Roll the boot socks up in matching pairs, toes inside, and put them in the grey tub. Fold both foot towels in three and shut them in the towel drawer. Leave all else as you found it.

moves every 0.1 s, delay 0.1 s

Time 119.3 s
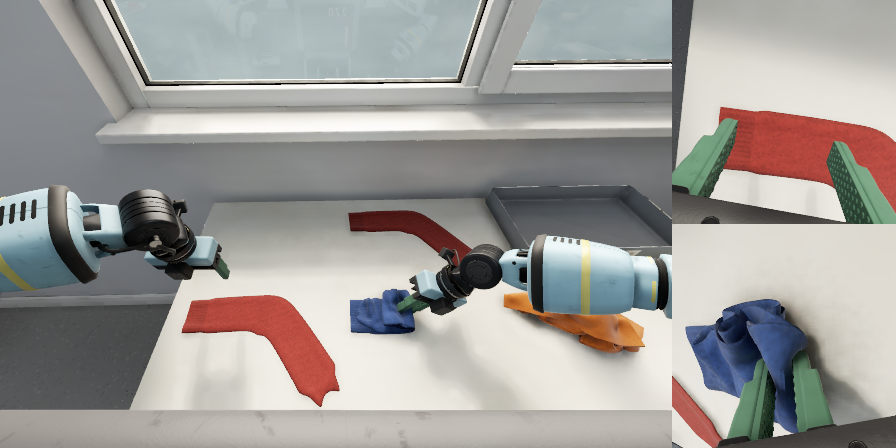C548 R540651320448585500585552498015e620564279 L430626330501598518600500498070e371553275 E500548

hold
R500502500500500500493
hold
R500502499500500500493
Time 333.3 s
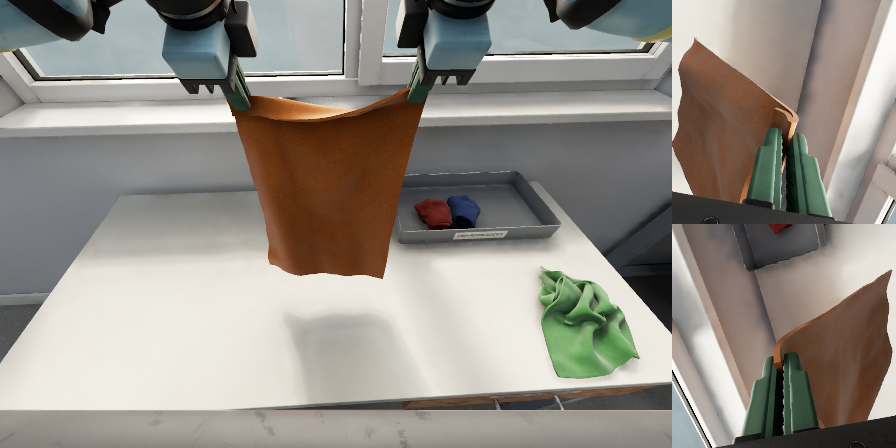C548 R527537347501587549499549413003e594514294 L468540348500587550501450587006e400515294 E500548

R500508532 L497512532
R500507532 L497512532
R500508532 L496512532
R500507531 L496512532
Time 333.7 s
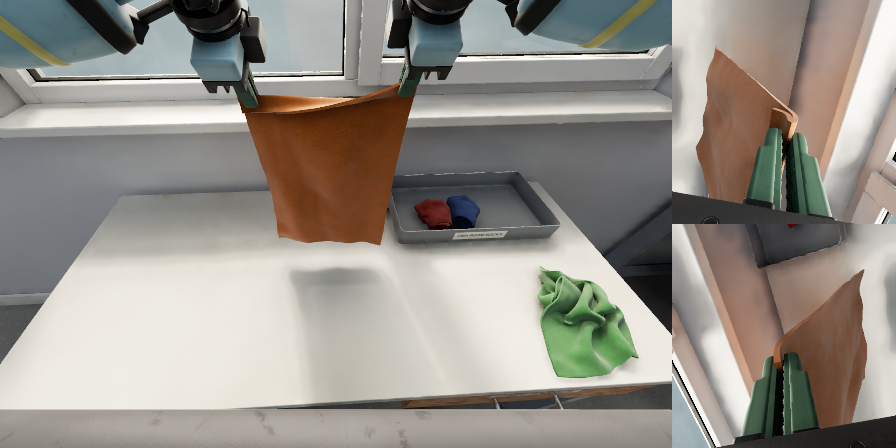C548 R527541362501587549499549413003e589517297 L467545362500587549501451587006e404519297 E500548

R501507529 L497511530
R501505519 L498507518
L499502506
hold
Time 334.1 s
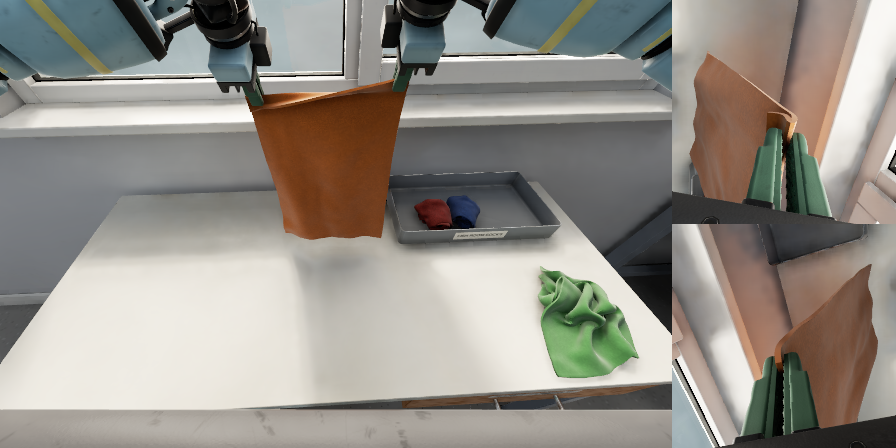C548 R527543371500587549500549413003e585519299 L466549372501587549501451587006e407521299 E500548

hold
hold
hold
hold
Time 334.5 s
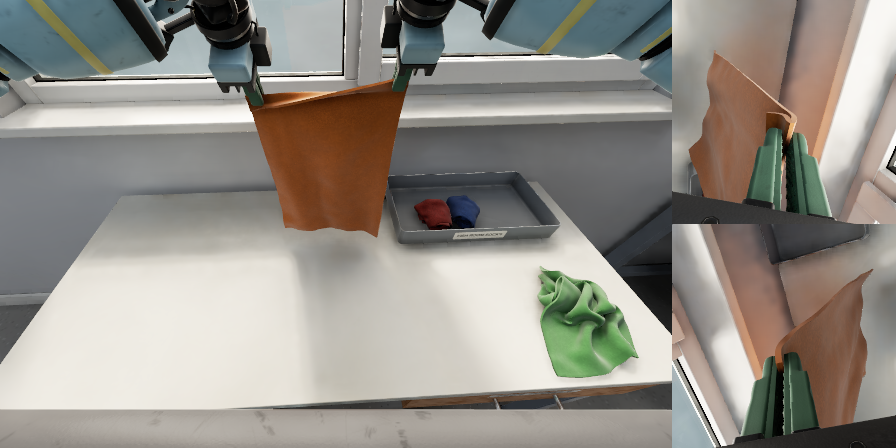C548 R527543371501587550499550413003e585519299 L466549372501587550501450587006e407521299 E500548

hold
hold
hold
hold
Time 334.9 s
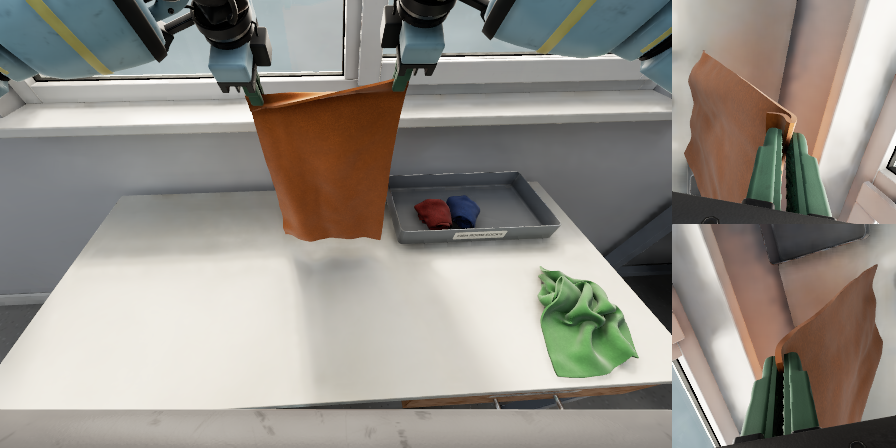C548 R527543371501587550499550413003e585519299 L466549372501587550501450587006e407521299 E500548

hold
R501507492499500500500 L500507493499500500500
R502514485498500500500 L500514486
R502518481498501500500 L500517483498499500500
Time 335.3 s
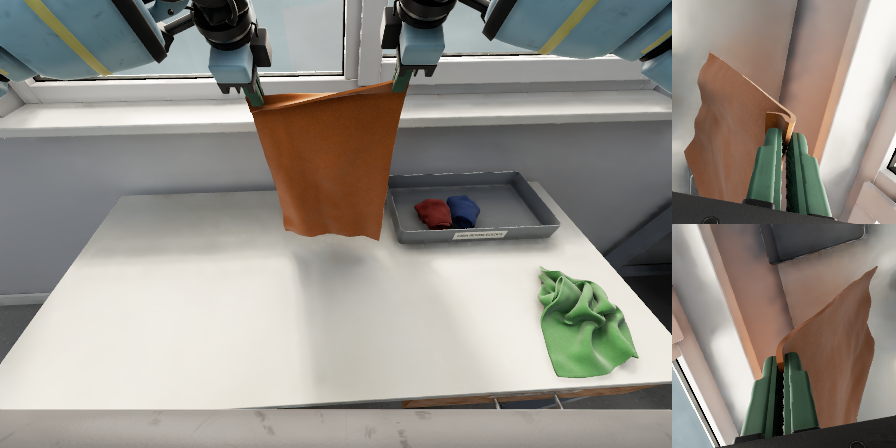C548 R528545369500587549499549413003e588520299 L467551370501587549501451587006e405523299 E500548

R502518480498501500500 L500517483497499500500
R502519479497500500500e512504497 L499518481497500500500
R501520477496500500500 L499519479497500501500e491504497
R500521474496500499500 L499520478497500501500e490503496
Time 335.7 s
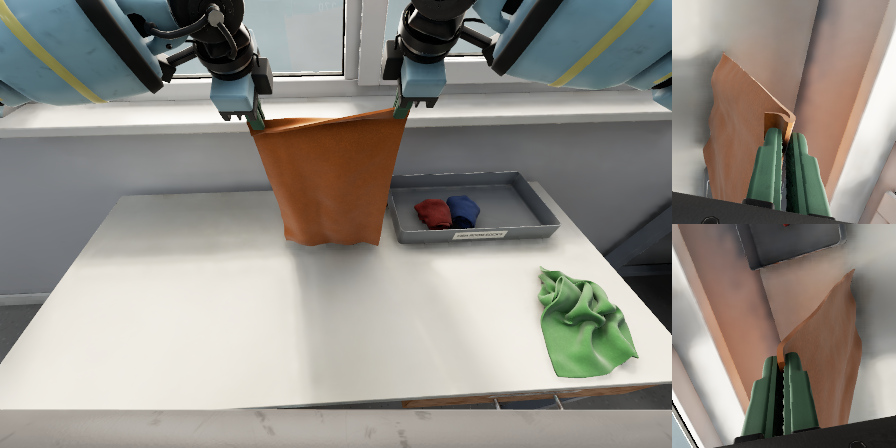C548 R528553361500589547499547411003e593522297 L467558362501589546501454589006e401525298 E500548

R501522474495500499500 L500519477496500500500
R501522474495500500500 L500520477496500500500
R501521475496500500500 L499520478496500500500
R501522474496500500500 L499520477496500500500
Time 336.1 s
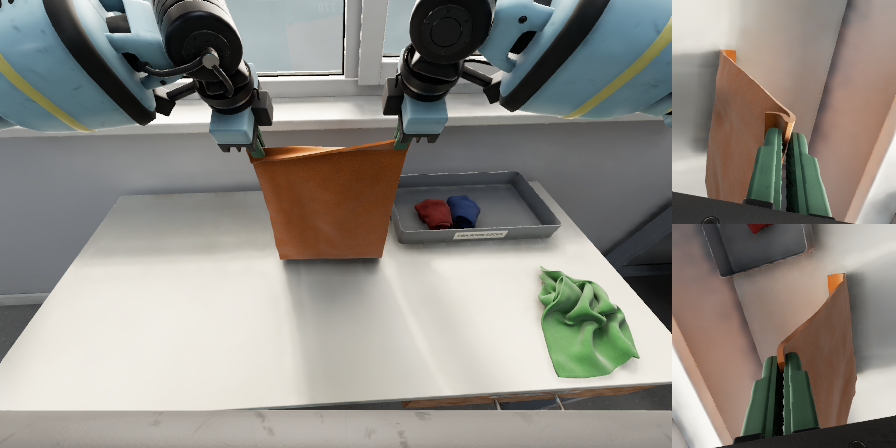C548 R528561351500591542499542409003e597525296 L467565354501590543501457590006e398527297 E500548

R500521474496501500500 L499520477496499500500
R500521475496500499500 L500521476496499501500
R501522476495500499500 L499523476496500501500
R501523476495500500500e506506498 L499524476496500500500
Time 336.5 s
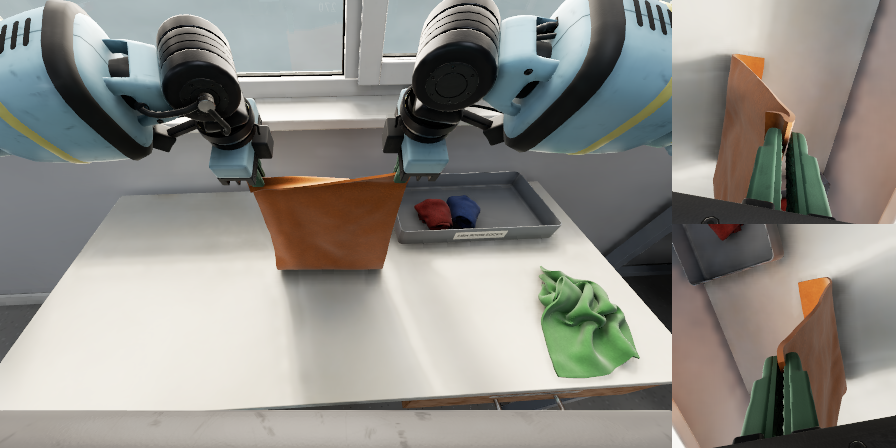C548 R528571340500593537499537407003e601530296 L467575343500593537501463593006e394532295 E500548

R500523476495500500500 L499525475495500500500
R500522476496500500500 L500525474495500500500
R501522476496500500500 L500525474495500500500
R501522476495500499500 L500524474496500500500
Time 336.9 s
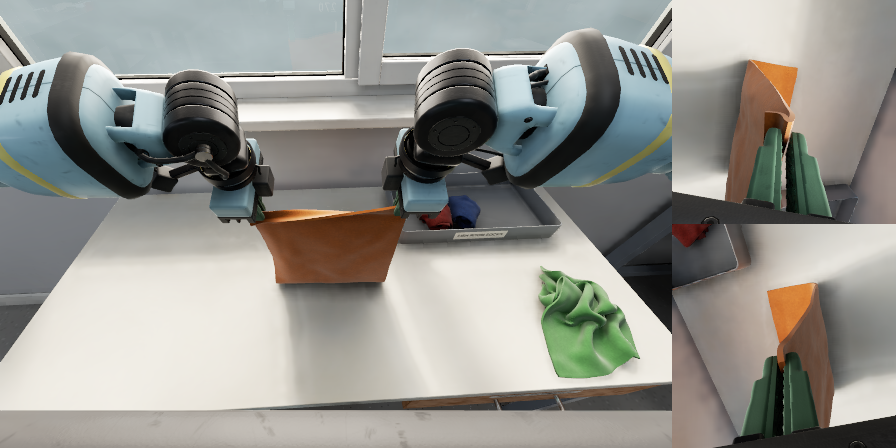C548 R527580331500595532499532405003e602533295 L466585334501595532501468595006e392535295 E500548

R500522476495500499500 L500525474496500501500
R500522476496500500500 L499525474495500501500e496509498
R501522476496500500500 L499525475495500500500e497509498
R501522476496500500500 L500524476495500500500
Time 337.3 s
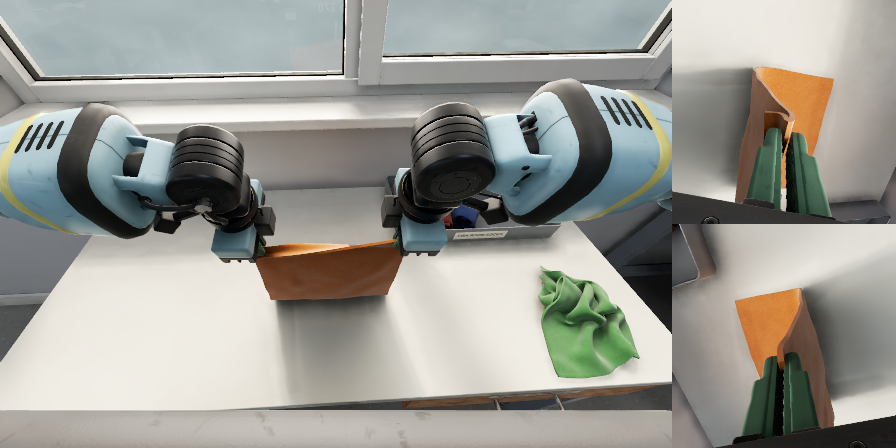C548 R527591320500597526499526403003e604539295 L466597322500597525501475597006e390541294 E500548

R500523477495500500500 L499525476495500500500
R500522477495500500500 L499522477496500500500
R500524476495500499500 L500522478496500500500
R501525476496500499500 L500523479496500500500
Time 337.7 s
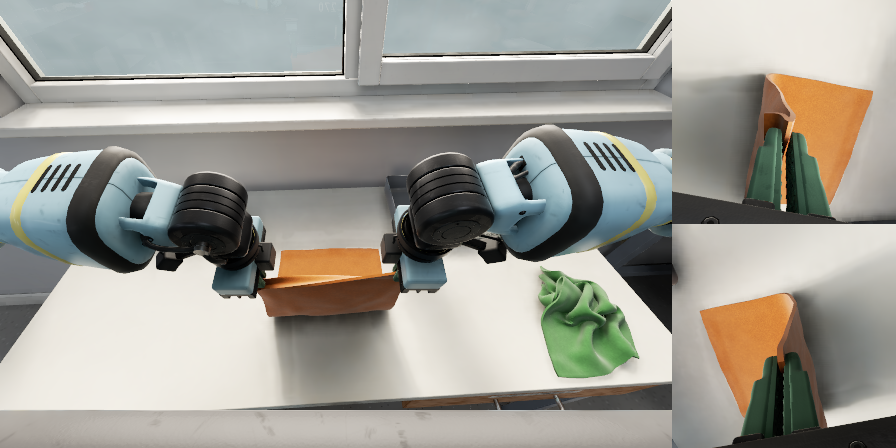C548 R527599311500598520499520402003e604543295 L466606313501598520501480598006e389546293 E500548

R500524477496500500500 L500522479496500501500
R500524477495500500500 L499522479495500501500
R501524477495500500500e499512499 L500522479496500500500
R500524476495500500500 L500522480496500500500
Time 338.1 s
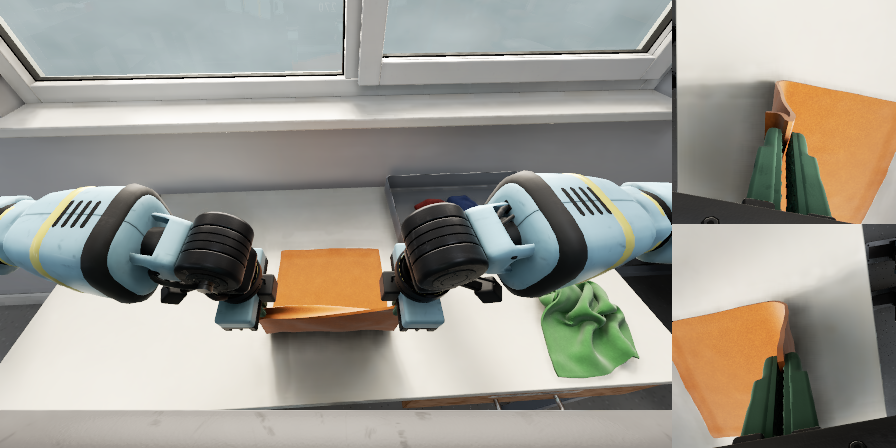C548 R527611300500599513499513401003e604551294 L466617303500599513501487599006e389553293 E500548

R500523477496500500500 L500522479496500500500
R500524476496500500500 L500522479496500500500
R500522478496500500500 L499520481496500500500e500511498
R500513487 L499512488e501505500
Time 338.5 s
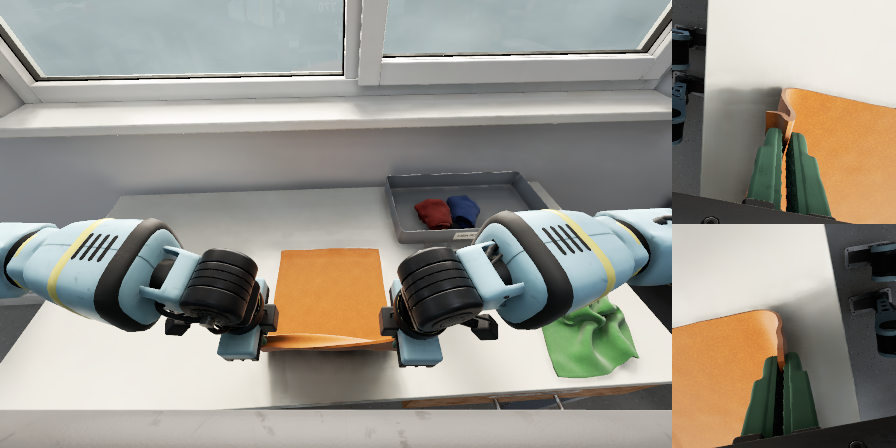C548 R527622290500600507499507400003e603559294 L466626294500600507501493600006e390559292 E500548

hold
R501500499 L500500500
R501500500
hold
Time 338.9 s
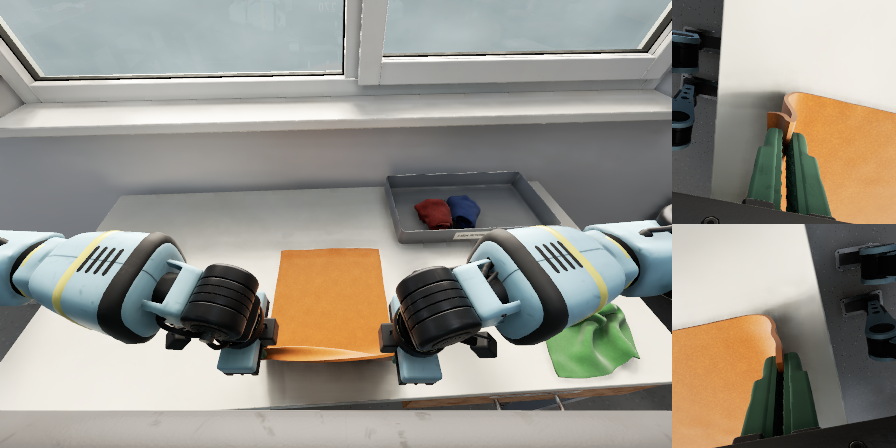C548 R527624287500600506499506400003e603559294 L466628292500600506501494600006e390559292 E500548

hold
R500500500
hold
R500500501499500500500
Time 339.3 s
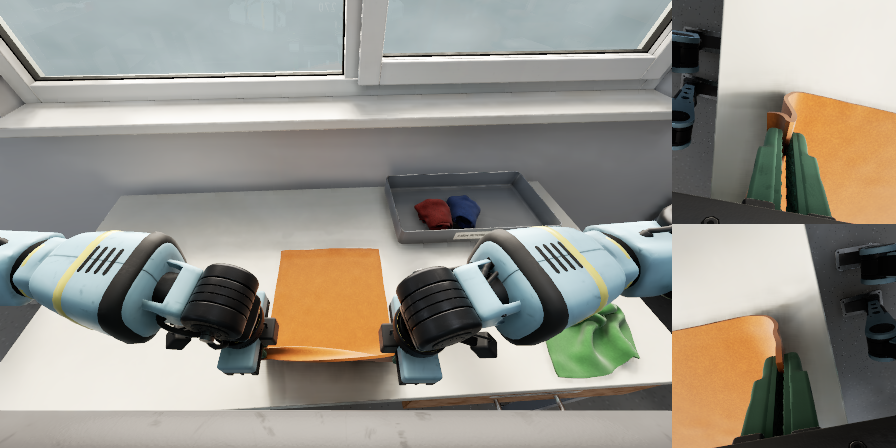C548 R527624287500600506499506400003e603559294 L466628291500600506501494600006e390559292 E500548

R500500511494500500500 L500501506496500500500
R501500522489500499500 L500501512492500500500
R501499528487500499500 L500501516490500500500
R501499528487500500500 L499501517489500501500
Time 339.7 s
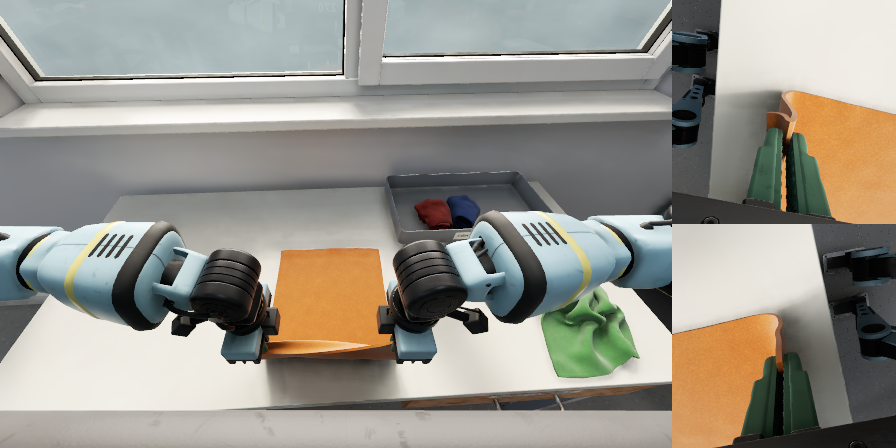C548 R527624293500600495499495400003e603558294 L466628295500600498501502600006e390559292 E500548

R501503525488500500500 L499503517489500501500
R501508521489500500500 L500505516489500500500
R500511519489500500500 L499508516488500500500
R500511519490500499500 L499509516487500500500
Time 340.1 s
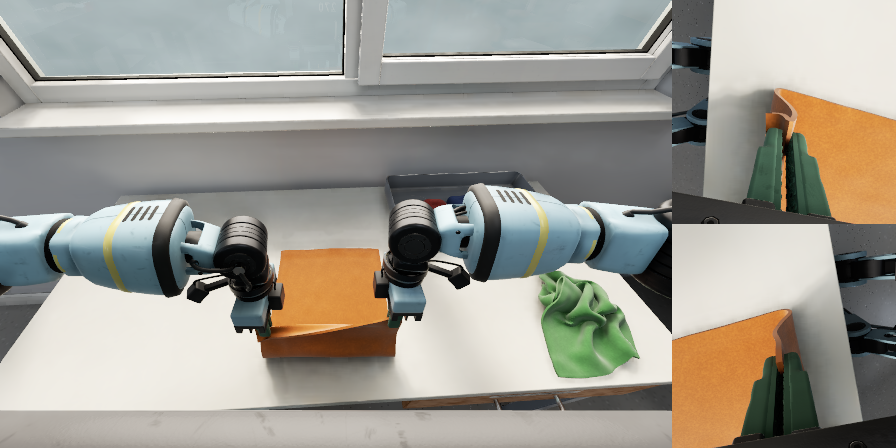C548 R527626305499597475499475403003e600560295 L466631303500598479501521598006e394560294 E500548

R501510519490500499500 L499510517487500500500
R501510519489500500500e484505506 L499511517488500501500
R501513517490500500500 L500513515488500501500
R501516514491500499500 L500515513489500500500
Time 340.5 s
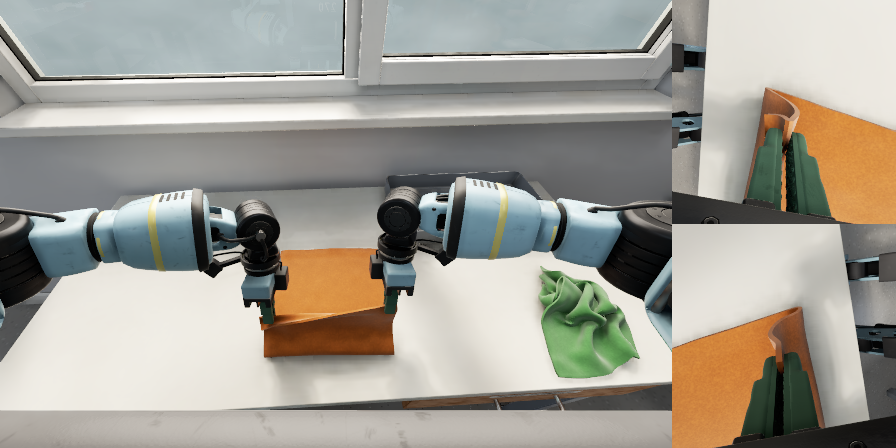C548 R527630312499592461499461408003e595562297 L466635309499593462501538593006e399563296 E500548

R500518512491500499500 L499516512489500500500
R500518513491500499500 L499516512489500501500
R501518513491500500500 L499515511491500500500
R501517513491500500500 L500514509492500500500
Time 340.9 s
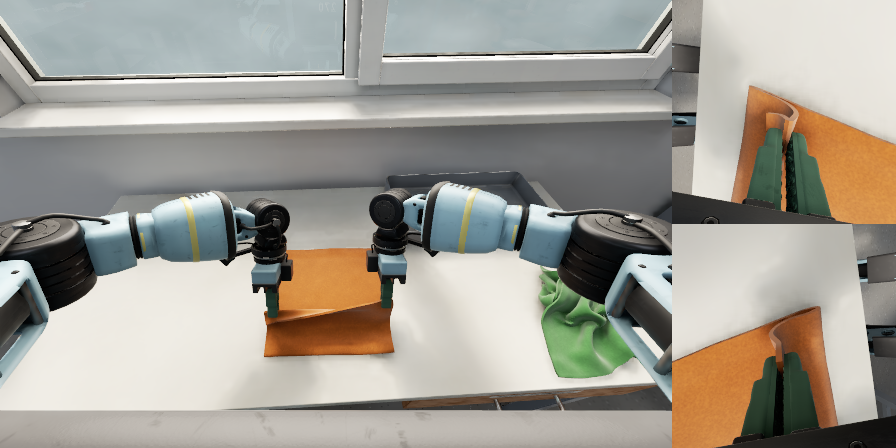C548 R528639318499585447499447415003e584569299 L466642315500584446501554584006e410570299 E500548

R501517510492500499500 L500513507493500500495
R500517508493500499500 L499511505494500501500
R500518507494499500500 L499510505495500501500
R501517507494499500500 L499510504495500500500
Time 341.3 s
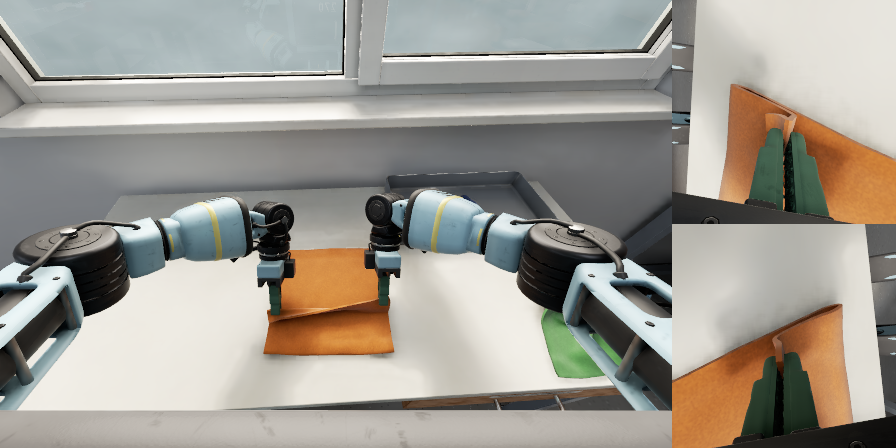C548 R528646322499578438499438422003e572575299 L466647318499578438500562578004e418574300 E500548

R501511504496500499500 L500507502
hold
hold
hold
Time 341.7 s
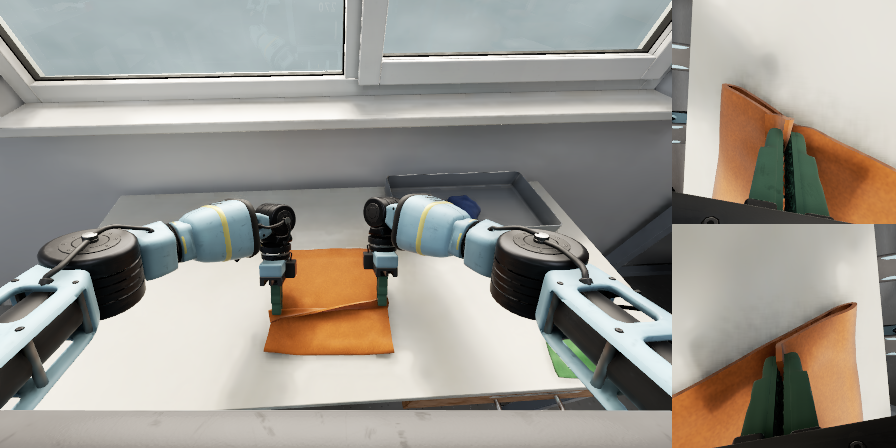C548 R528649323499576435499435424003e566577299 L466649319500577436501564577004e421575300 E500548

hold
R500500500500499500510 L499500501499501501510
R500500499501499500506 L499500500499501501505
R500499499 L500499498500500500513
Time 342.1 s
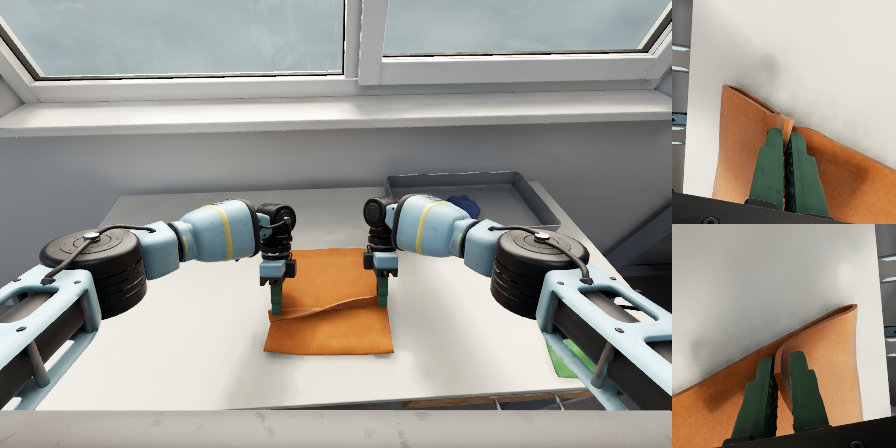C548 R528649323500577436499436423012e567576299 L466649319499576435501565576004e422575300 E500548

R500498498 L500498497
R500498498500500501509 L500497497500500500521
R500498498 L501496496
R500498498499500500511 L501496496500500500511
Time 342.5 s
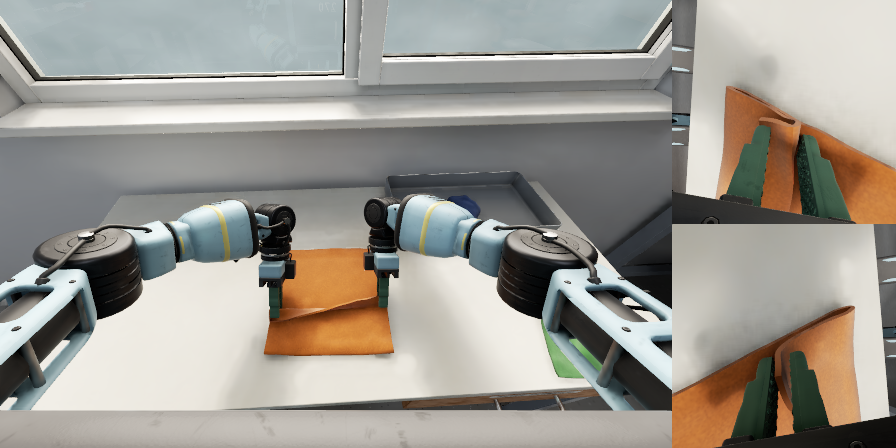C548 R528648322499577436500436423017e569576299 L466648317499576436501564576025e420575300 E500548

R500498497 L500497496
R499498498 L499497498
R500498503 L500497503
R500498508 L501498508
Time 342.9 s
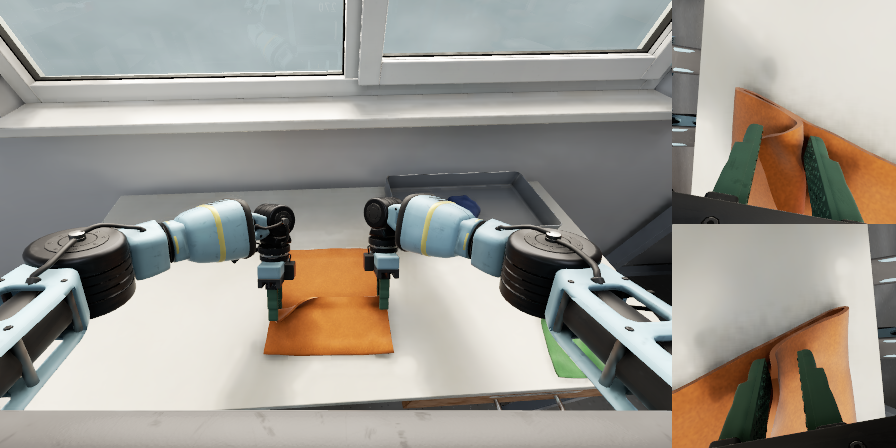C548 R528647322500576435500435424022e570576299 L466646316499577436501564577034e418574300 E500548

R500499510 L501499511
R500499510 L500499512
R500499510 L500498512
R500498510502500500507 L500497511501500500508
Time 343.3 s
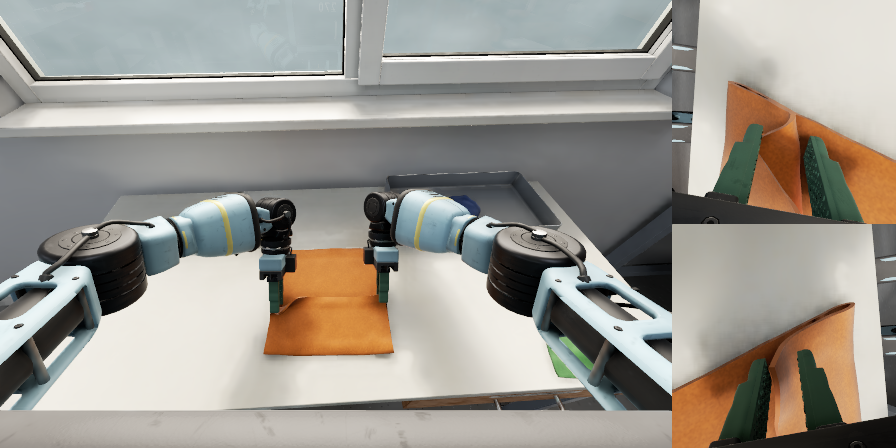C548 R528646326499576435500435424022e563575300 L466646322499576436500564576034e423574301 E500548

R500493508506500500500 L500493509506501500500
R500487506511500500507e529483505 L500488507511500500511
R500484505514500500500 L500485505514500500500
R500484506514501500500 L500485506514500500500
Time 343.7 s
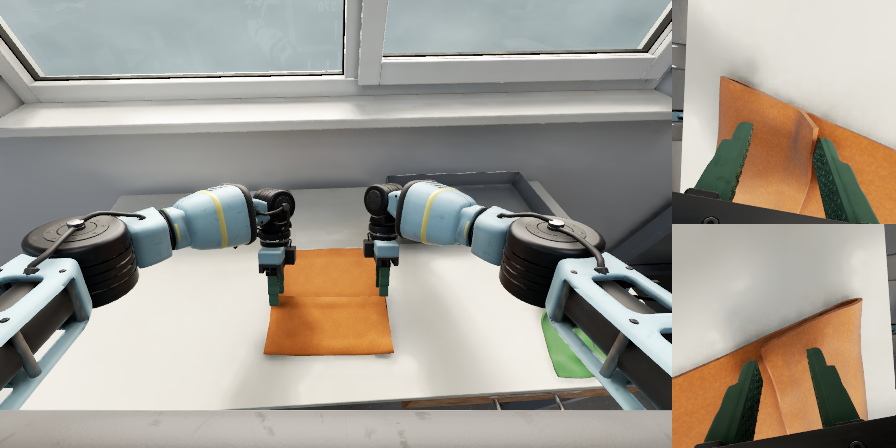C548 R528643329500583445499445417036e568572301 L466642325499583444501556583048e420571301 E500548

R499490513514501500500 L500491515514500500500
R499495521515500501500 L501496525515500500495
R499498524515500501500 L502499529515500500500
R499498525515500500500 L502499528515500499495e500490503
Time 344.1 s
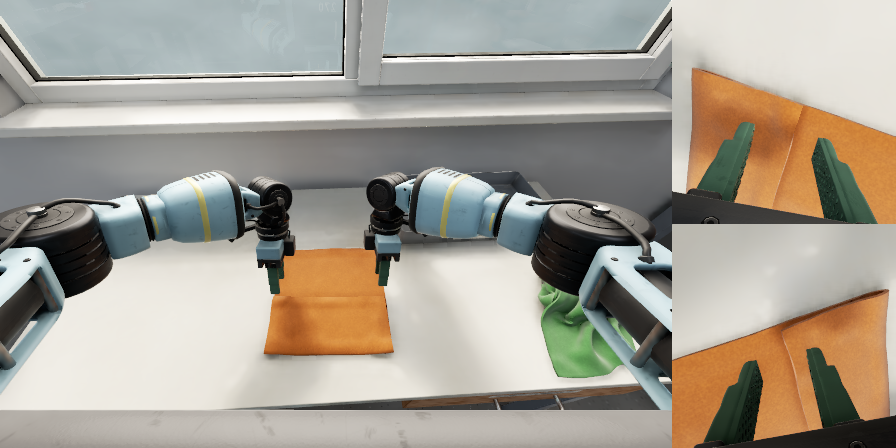C548 R528639336499593464499464407036e578566301 L467639332499593464501536593043e414565302 E500548

R498498525515500500500 L502499529515500499500
R498498525515500500500 L501498529516500500497
R499498524515500500500 L501499529516500500500
R499497524516500500500e505491501 L502497529515500500500
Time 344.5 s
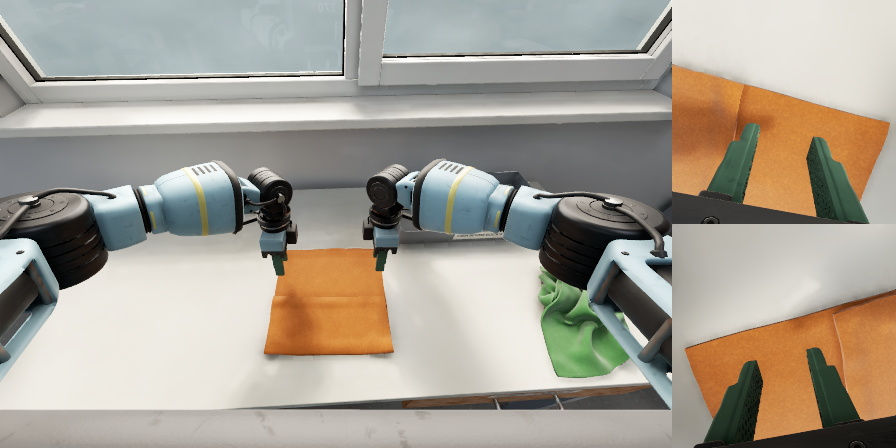C548 R527638348500599489499489401036e580563302 L468638347500599489501511599038e413561303 E500548

R499497525516500500500e504491501 L502498529515500500500
R499497523514500500500 L502498527515501500500
R499499514509500500500 L500499517509501500500
L500499506503500500497
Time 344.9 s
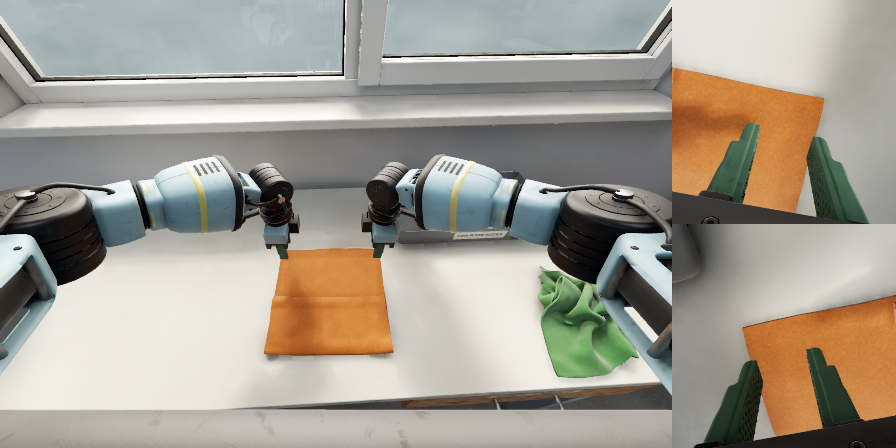C548 R527637357500600508499508400036e581560302 L468637357500600508502492600038e414560303 E500548

hold
hold
hold
hold
R500512504497500500500 L498512503498500500500
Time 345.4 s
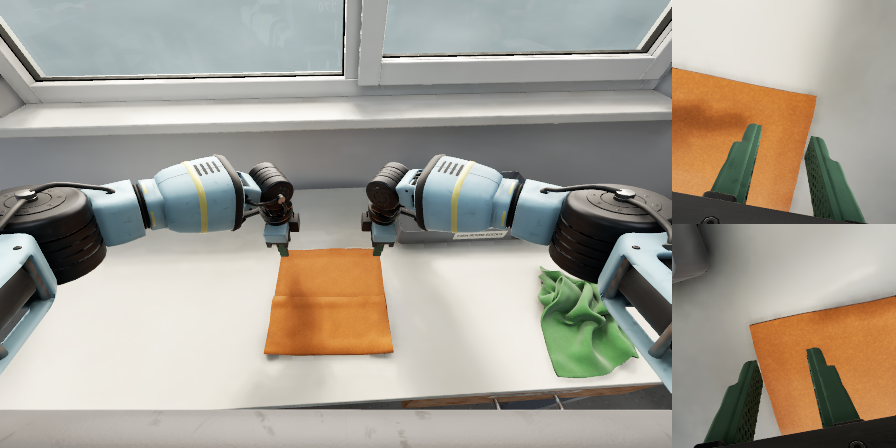C548 R527637357500600509499509400036e581560302 L468637357500600508502492600035e414560303 E500548

R500525509495500501500 L497524506496499500500
R500532510494500501500 L497530508494499500500
R500528510495500500500 L498526508495500500500
R500520506497500500500 L499519504
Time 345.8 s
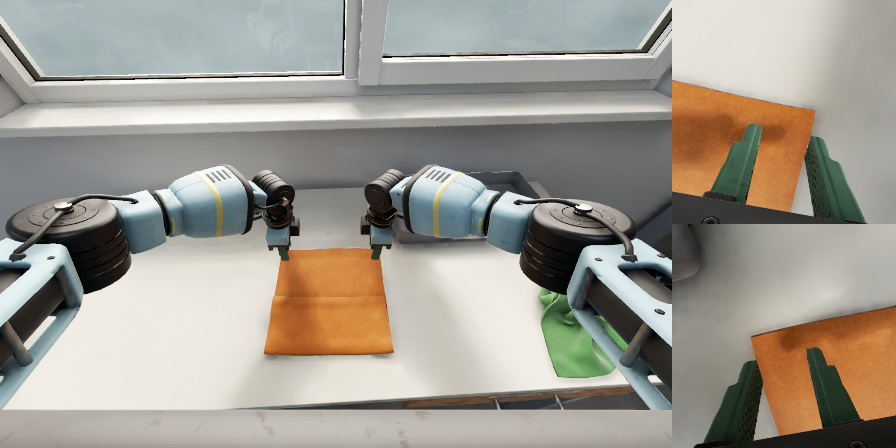C548 R527647360499600501499501400036e574566302 L467647360500600502501498600035e420565303 E500548

R500512502 L499512501
R500508500 L500508500500500500500
R500507499 L501508500
R500505500500500500497 L500505500
